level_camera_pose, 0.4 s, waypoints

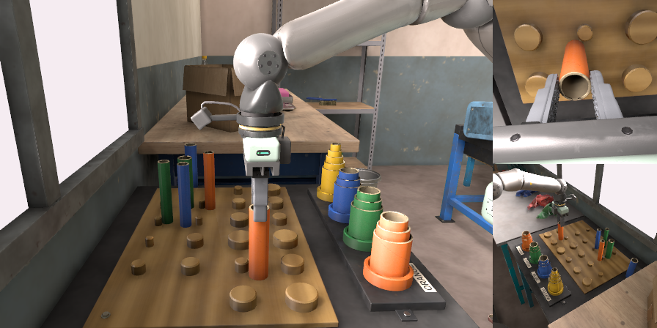R 21 240 532, 0 100 0, -4 0 100, 32. Base. Camera 363, 0 30 95, 100 0 0
R505560383500600500496500600032 B500500500

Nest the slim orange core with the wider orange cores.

R505553383499600500496500600030
